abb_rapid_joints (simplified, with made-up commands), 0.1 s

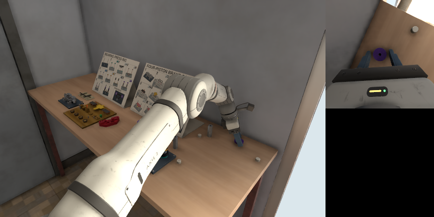R joints -6 68 49 -28 57 -96, 828 -11 18, 18 -38 -91, -90 -43 0, 53. Torso joints 519. Base. Camera 46 -217 571, 68 56 -47, 63 -78 -1
MoveAbsJ [-5.8,67.8,49.3,-27.9,57.5,-95.6], v10, fine, tool0;
g_MoveTo 53.2;
Set_torso [519.5];
Set_base [0.0,0.0,0.0];

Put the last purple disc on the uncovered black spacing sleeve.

MoveAbsJ [-5.8,67.9,49.0,-28.0,57.8,-95.6], v20, fine, tool0;
g_MoveTo 13.2;
Set_base [0.1,0.0,0.0];
